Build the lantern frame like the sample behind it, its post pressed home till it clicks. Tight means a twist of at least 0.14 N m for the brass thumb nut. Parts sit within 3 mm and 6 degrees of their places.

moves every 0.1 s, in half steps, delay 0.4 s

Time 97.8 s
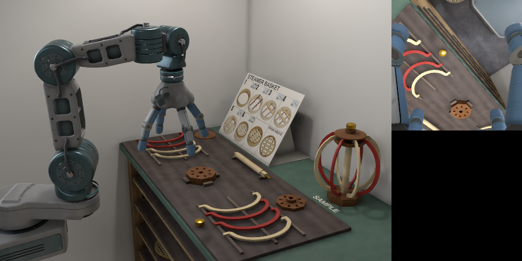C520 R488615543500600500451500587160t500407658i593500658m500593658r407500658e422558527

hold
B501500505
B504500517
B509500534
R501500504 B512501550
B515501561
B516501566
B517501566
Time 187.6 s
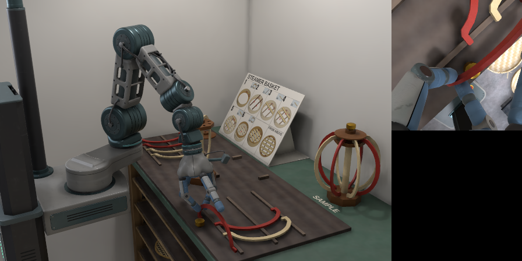C520 R505675559513596476412500453002t500488657i623500639m500509658r378500640e457560606

R505446505511498507500i493500505r507500505
R506424508514498509500i493500505r507500504
R506408510518496510500i494500504r507500504
R509402514520494511500i497500502r508500504
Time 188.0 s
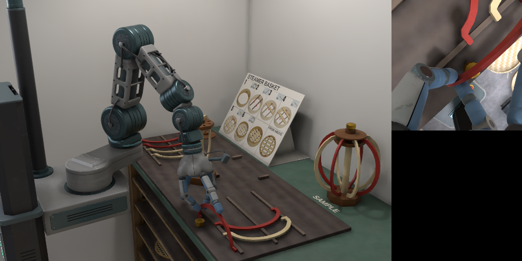C520 R505673560512597477412500453001t500489657i613500647m500509658r388500647e456560607

R513406526518490510500r507500504
R517414541516484510500
R522426556512478509500
R524444563509474506500
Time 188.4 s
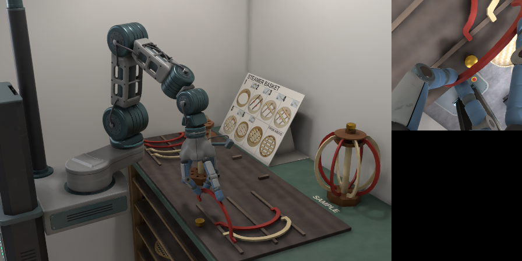C520 R506656562506599488413500451001t500489657i606500652m500509658r396500652e451559609

R520464556505476503500
R515480542503482503500
R513490532502486500500
R511492531500486500500
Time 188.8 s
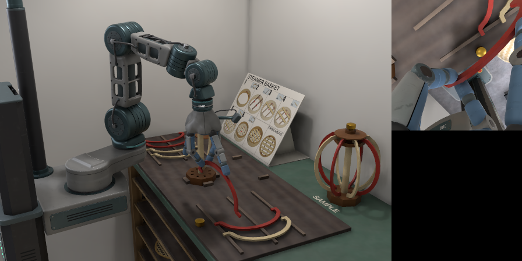C520 R509641570501600498418500442001t500489657i605500653m500509658r401500655e450558610

R516486547500478500500
R523478567500466500500
R533470588500450500500
R536462601502438500500
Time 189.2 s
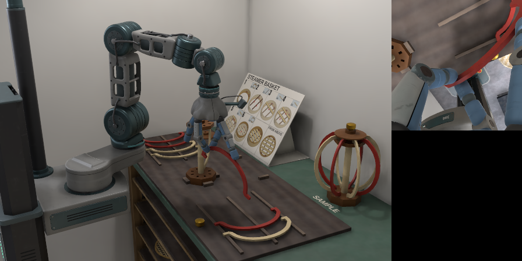C520 R513635580500600500427500431001t500489657i605500653m500509658r402500656e449558611

R537454607502426500500
R535452605502418499500
R523456596502420499500
R507462584500428500500
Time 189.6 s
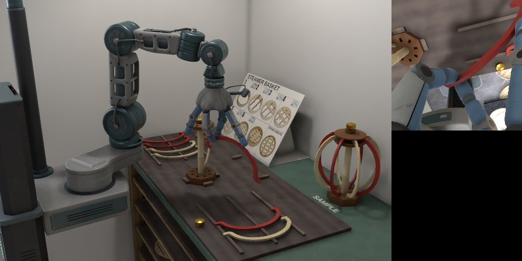C520 R518631593499600499447499415001t500489657i605500653m500509658r402500656e449559613

R491472566500440500500
R480484551500452500500
R480496534500468498500
R484506523500482500500
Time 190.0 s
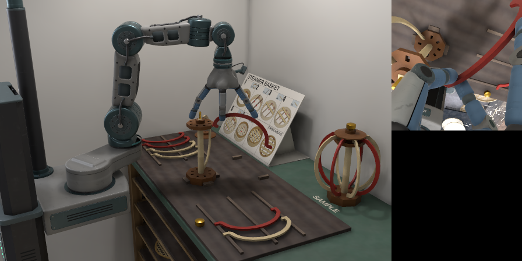C520 R525620618500600500508500400001t500489657i605500653m500509658r402500656e453559616

R490514516500492500500
R493518513500496500500
R493518511
R495518511
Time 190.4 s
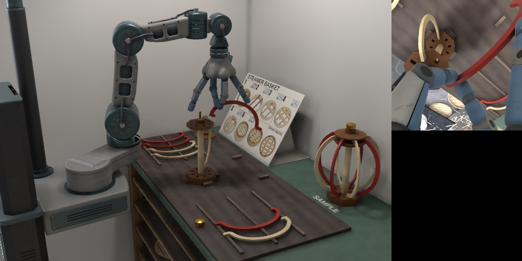C520 R522617627500600500537500407001t500489657i605500653m500509658r402500656e451559617

R504514509
R511512507
R515510506
R513510505
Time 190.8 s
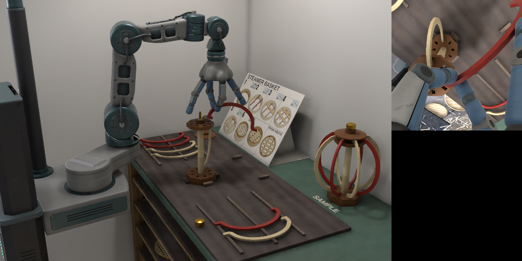C520 R520620631500600500541500409001t500489657i605500653m500509658r402500656e449559618

R511510507
R511512505
R511514505
R509516504
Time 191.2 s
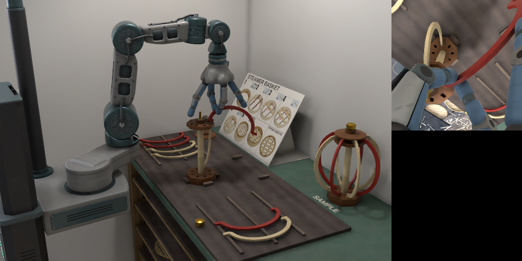C520 R522623633500600500541500409001t500489657i605500653m500509658r402500656e452559619

hold
R502502500
hold
hold
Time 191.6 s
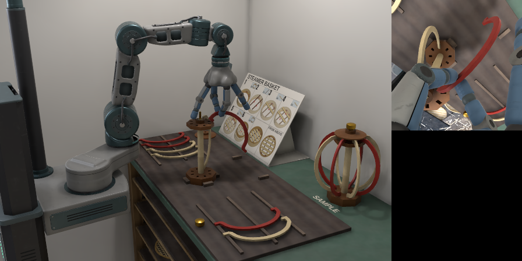C520 R524626634500600500541500409001t500489657i605500653m500509658r402500656e454560619

R500508498500500498500i501500499
R499516498501500494500t500504498i502500498m500493497r498500499
R499518498504500493500i503500498m500494497r495500497
R500514500504500493500t500503498i501500499m500495497r493500496
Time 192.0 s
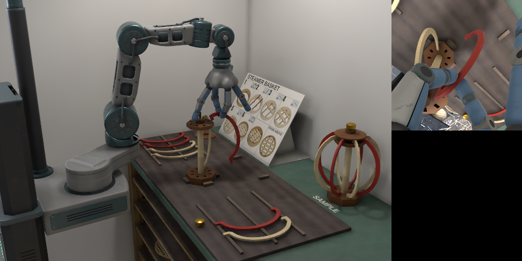C520 R525627634500600500541500409001t500489657i605500653m500509658r402500656e454560619

R500504500i501500499m500495497r492500496
R500494500t500503499i502500498r493500496
R500488502500500500500i504500497m500496498r494500496
R500488502500500502500t500503499i505500497r495500496
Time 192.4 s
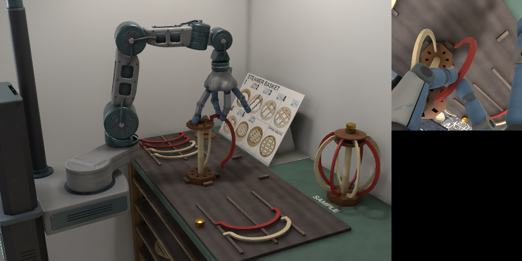C520 R525629634503600501541500409002t500489657i607500651m500509658r400500655e452559619

R497494503496500507500i505500497r495500497
R495498505495500513500t500502499
R494500509492500515500i502500498r497500498
R494500509493500513500i502500499
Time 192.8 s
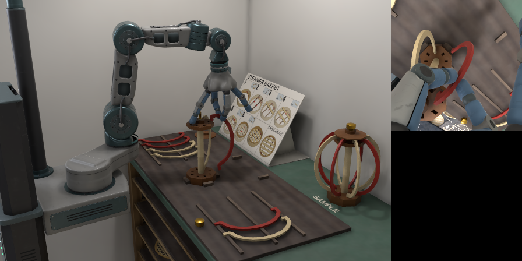C520 R525628634504600502541500409002t500488658i609500649m500510658r391500649e452559619

R494502509495500511500
Ri501500499r499500499
R500500502499500504500i502500498
hold
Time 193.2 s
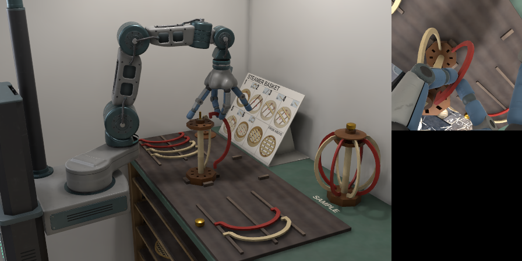C520 R524628635495600498541500409002t500488658i614500646m500510658r386500646e457560621

R500500500i501500500
hold
hold
R500502498i501500499
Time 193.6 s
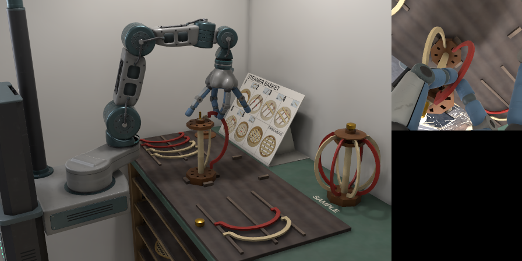C520 R523628636491600496541500409002t500488658i615500645m500510658r385500645e459561621

Ri503500497r499500500
R500504498500502502500
R500504498
R500504498r499500499
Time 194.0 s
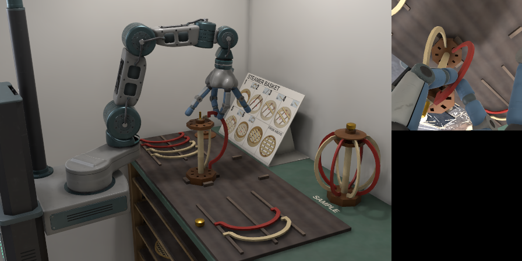C520 R523628636491599496541500409002t500488658i616500645m500510658r385500645e459561621

R500502498502500500500r497500497
hold
hold
hold
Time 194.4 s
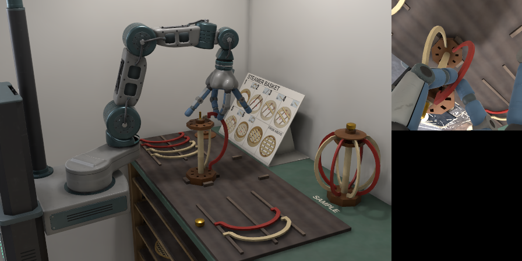C520 R523629635490599496540500408002t500488658i619500643m500510658r384500645e460561621

hold
hold
R498500500
hold
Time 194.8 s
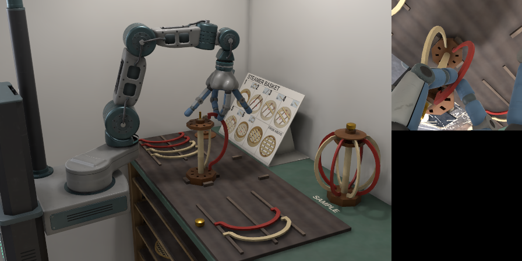C520 R523629635489599497540501408002t500488658i619500642m500510658r381500643e459561621

R496500499
hold
R498504500
R500506498
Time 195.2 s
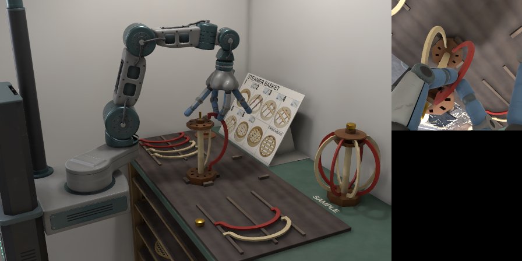C520 R523629635490599497540501408002t500488658i619500642m500510658r381500643e459561621

R500508498
R500508500
hold
R502502500
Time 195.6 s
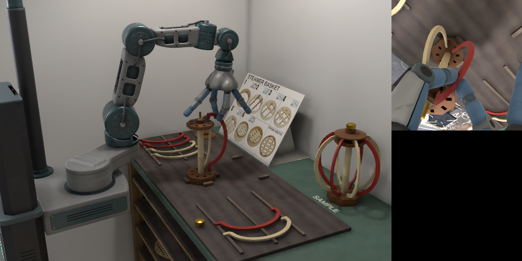C520 R522630635490599497540501408002t500488658i619500642m500510658r381500643e459561621

hold
hold
hold
R500504500
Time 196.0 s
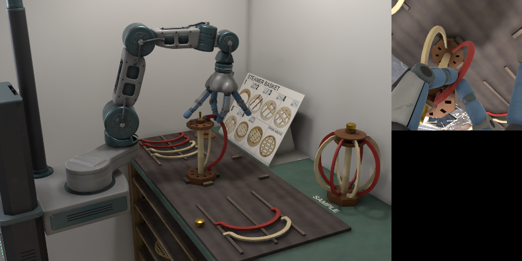C520 R522631635489599497540501408002t500488658i619500642m500510658r381500643e459561622

R502508500
hold
R500502500
hold
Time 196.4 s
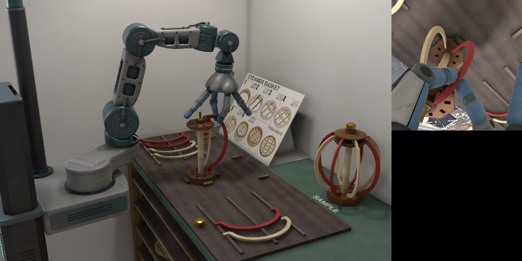C520 R523632635490599497540501408002t500488658i619500642m500510658r381500643e459561622

hold
R500506500
R500510500t500502499m500497499
Rt500501500m500499500
R500502500t500499500m500501500
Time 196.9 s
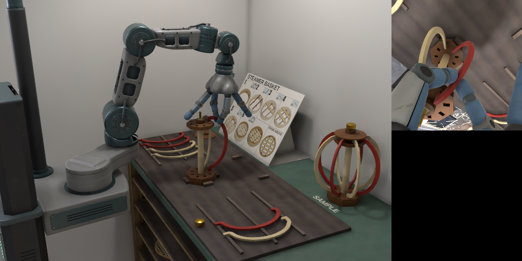C520 R523632635490599497540501408002t500488658i619500642m500510658r381500643e459561622

Rt500496500m500503500
Rt500494500m500505500
Rt500489499i502500498m500512499r498500498
Rt500493500i503500497m500510499r496500497
Ri504500497
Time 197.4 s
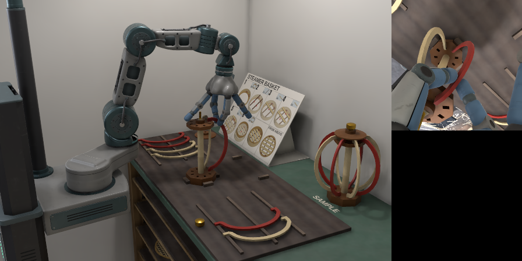C520 R523634635490599497540501408004t500488658i619500642m500511658r381500643e459561622

Ri503500497r497500497
hold
R500498500
R500488500501500496500r499500499
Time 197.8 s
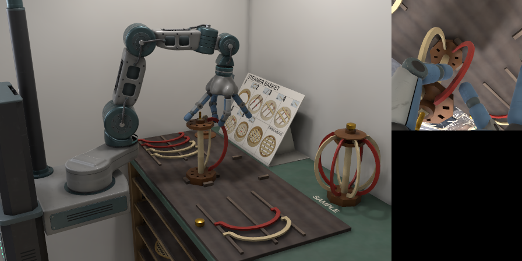C520 R523634635490599497540501408024t500478657i621500641m500521657r379500641e459561622

R498474500502500492500
R496458499505500487500
R496448499506500485500
R499456498505500487500
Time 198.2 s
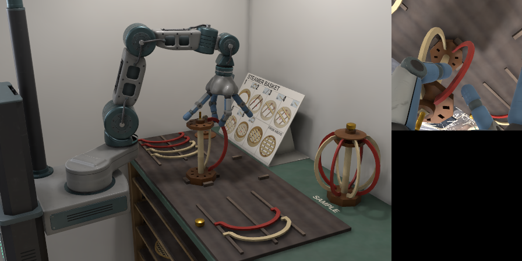C520 R523633635490599497540501408026t500478658i624500638m500523657r377500639e459561622

R501472496504498491500
R505480487504492493500
R508484475504482493500e491498496
R514500456501466496500e499498494
